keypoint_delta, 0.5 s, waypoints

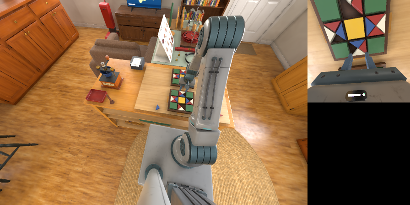R 243 685 496, -1 100 0, -97 -1 23, 38. Base. Camera 757, 0 88 48, 100 0 0

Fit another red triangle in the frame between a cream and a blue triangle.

R672506609491501479508501518 B500500500
